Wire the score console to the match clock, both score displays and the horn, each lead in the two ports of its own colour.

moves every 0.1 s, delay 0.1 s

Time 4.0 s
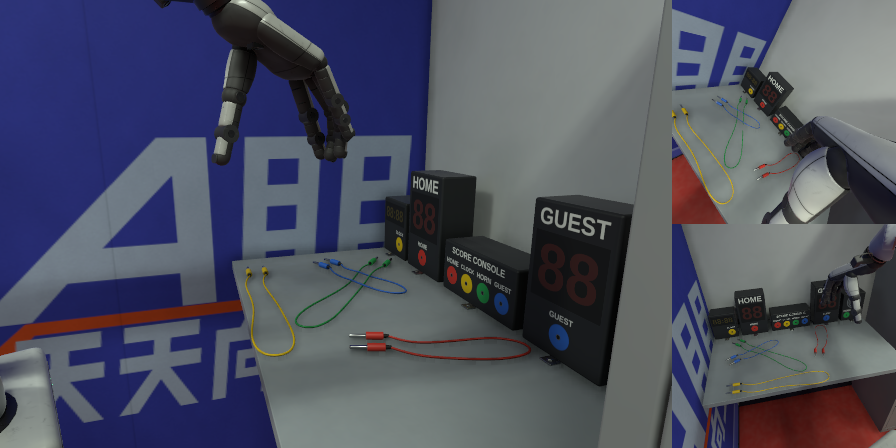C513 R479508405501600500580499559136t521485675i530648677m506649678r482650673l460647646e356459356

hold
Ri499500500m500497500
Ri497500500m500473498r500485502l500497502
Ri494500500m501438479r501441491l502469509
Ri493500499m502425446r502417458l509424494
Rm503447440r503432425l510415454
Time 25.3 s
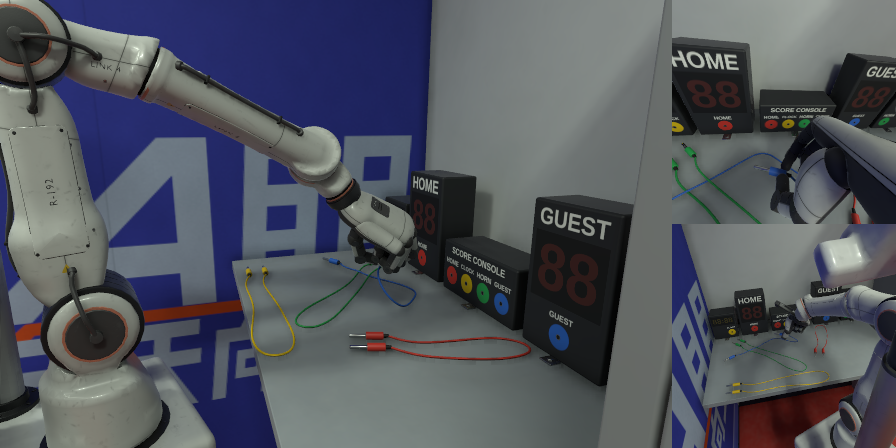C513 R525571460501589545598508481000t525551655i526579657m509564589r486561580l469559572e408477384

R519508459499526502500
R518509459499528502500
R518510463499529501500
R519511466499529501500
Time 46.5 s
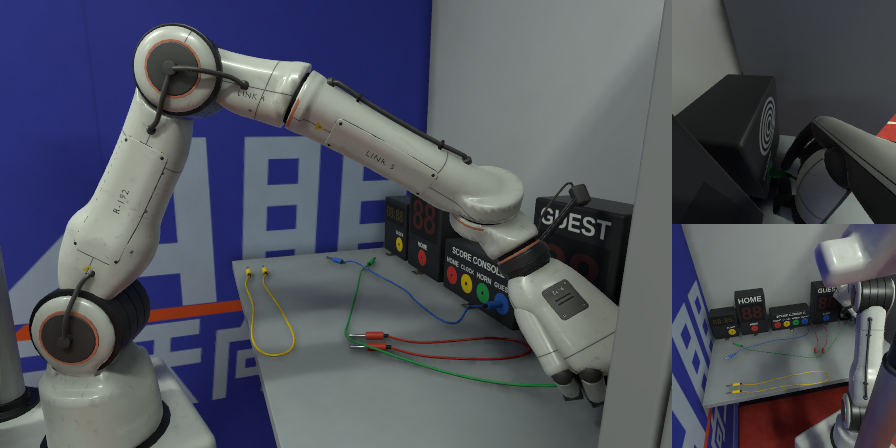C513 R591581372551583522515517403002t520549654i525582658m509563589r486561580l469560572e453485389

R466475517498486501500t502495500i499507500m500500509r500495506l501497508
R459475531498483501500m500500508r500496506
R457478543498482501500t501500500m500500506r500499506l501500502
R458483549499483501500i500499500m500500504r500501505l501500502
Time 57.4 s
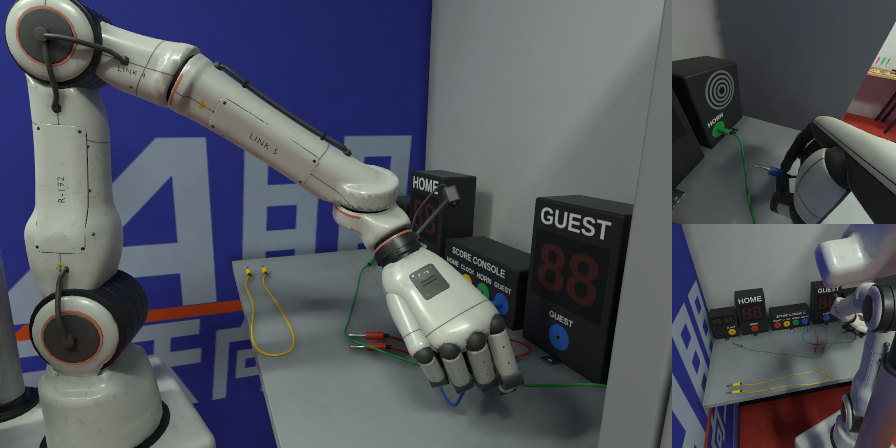C513 R550582373542590513525502403000t525550655i526578657m509564589r485561580l469559572e420476389

R499514499t501506497i501494497
R499509500t500502499i500498499
R499506500500500500500t500499500i500501500
Rt500499500
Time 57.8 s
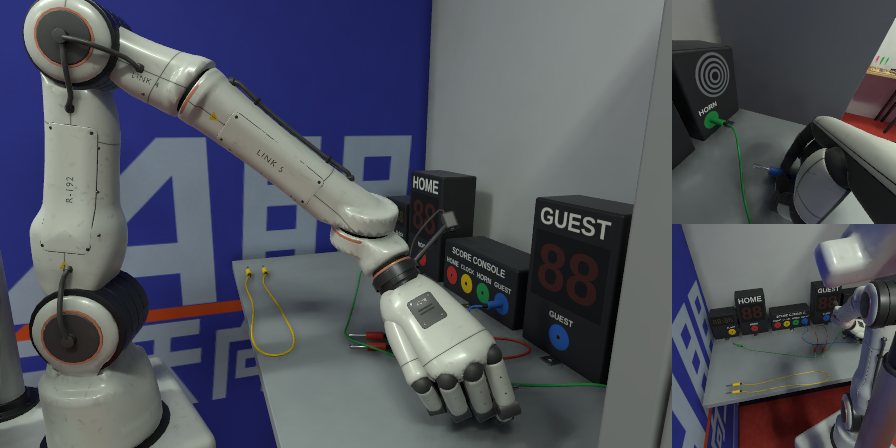C513 R549589372542590512524501403000t525550655i526578657m509564589r485561580l469559572e424477389

Rt500498500i500502500
Rt500497500i500502500
R500498500t500494500i499507500m500499503r500499502l500499502
R499495500t500494500i499509500m500499508r500500505
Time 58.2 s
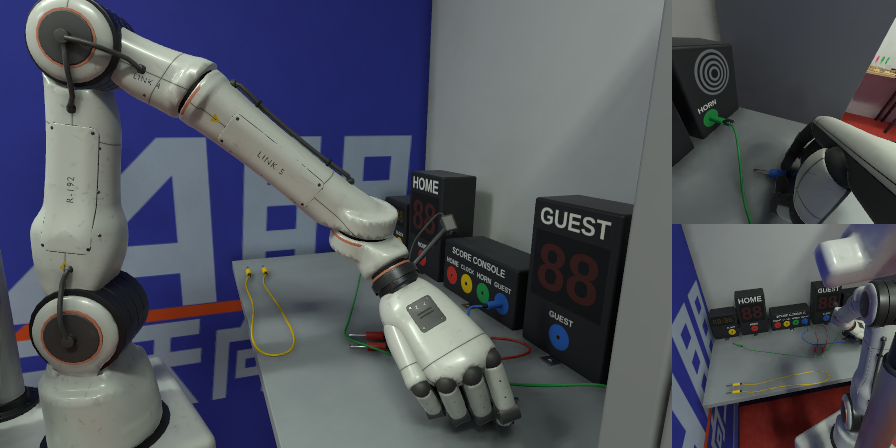C513 R549590372542590512524501403004t525547655i526581657m509564589r485561580l469559572e424477389

R496491499t500497500m500499508r500498505l501497507
R492487498m499500509r501496506l501499504
R488485497t500501500m499499508r501497506l502497505
R487487497m500499507r500498505l501498504
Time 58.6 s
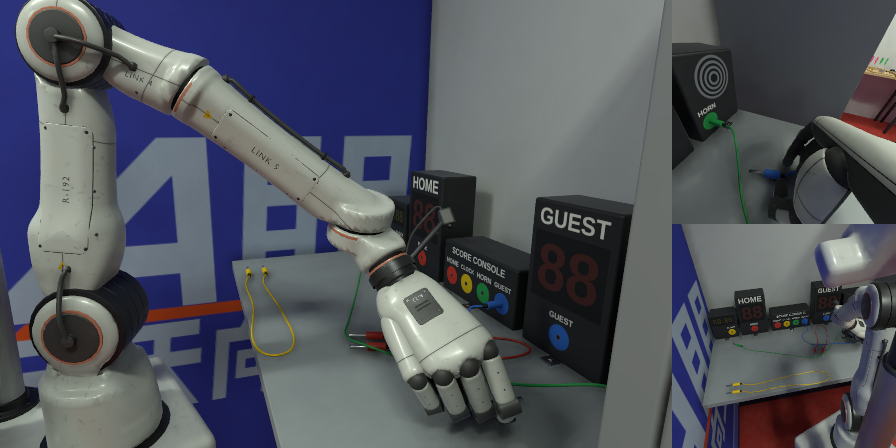C513 R548587372542590512524501403013t525542655i525589657m509563597r486559585l469557577e421476389

R489491497m500500503l501498504
R494496498m500500502r500500503
Rl501501502
Rr500501502
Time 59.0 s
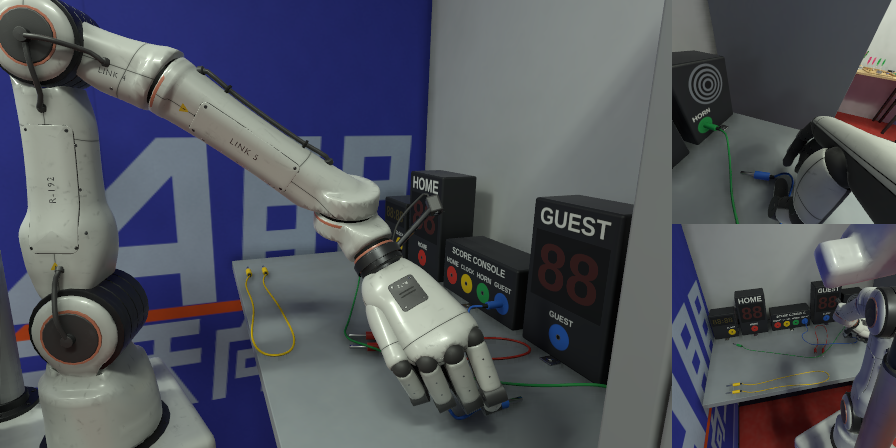C513 R543583371543590512524501403011t525543655i525590657m509562605r486556591l470554583e414476388

Rl500501501
R500500501500499500500
R506503501500495500500l500500501
R512507501500492500500
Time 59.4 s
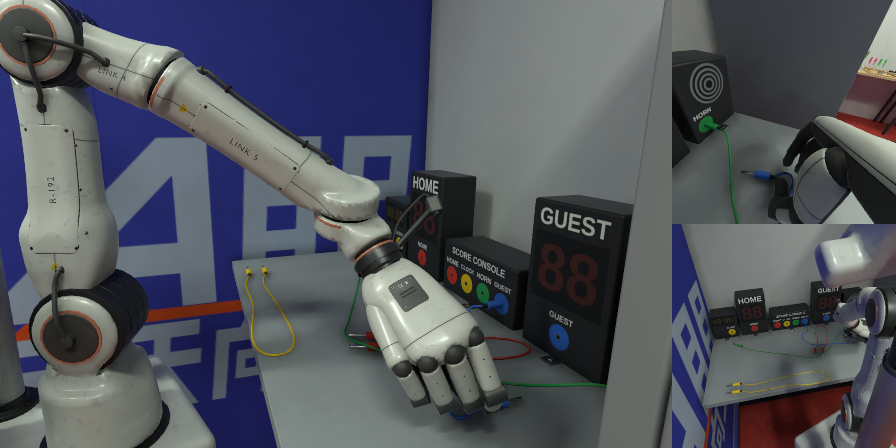C513 R543583371542590512525501403011t525543655i525590657m509562605r486557593l470555584e414476388

R515509502500490500500
R514509502500490499500
R511508503500493499500
R507509503
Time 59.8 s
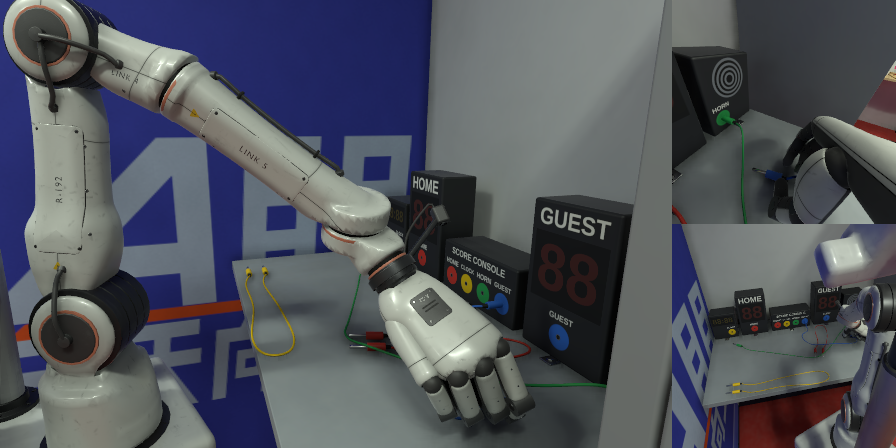C513 R549586372540590517538501407011t525543655i525590657m509562605r486557594l470555585e419476388

R504507502
R502506501t500503500i500496500
R501504501t500505500i501494500
R500503500
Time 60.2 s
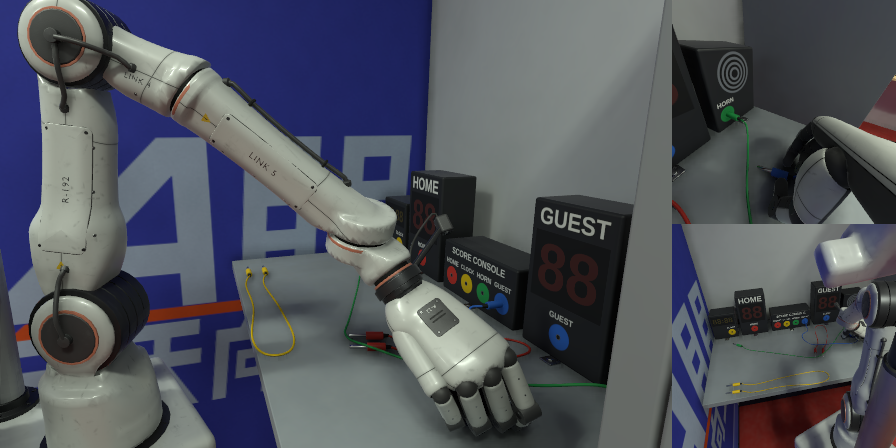C513 R551590373540590518540501408010t525544655i525589657m509562605r486557594l470555585e423477389

R499502500t500503500i501494499
R499502500t500502500i500494500
Rt500502500i500495500
R500501500t500503500i500498500
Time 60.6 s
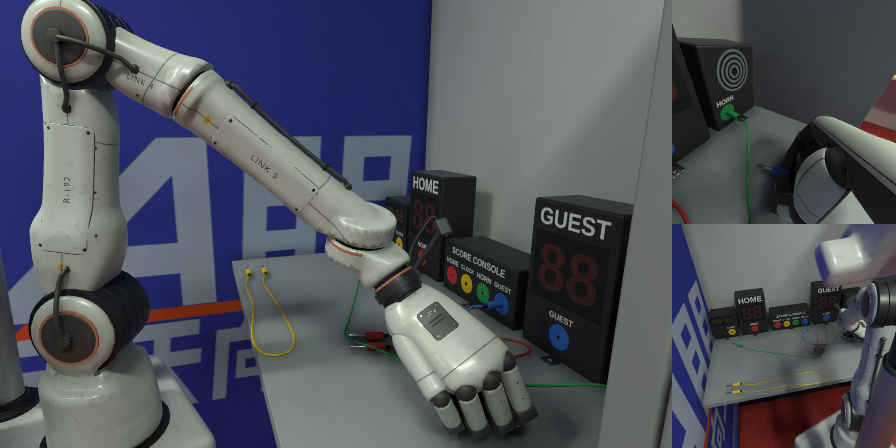C513 R551591373540590518540501408001t525549655i526581657m509562605r486557594l470555585e423477389

Rt500501499i500498498m500500499l500500499
Rt500503498i501495497m500500496r500501496l501501497
Rt500506497i501493496m500499495r500500496l501501496
Rm500500495r500500496l501501496
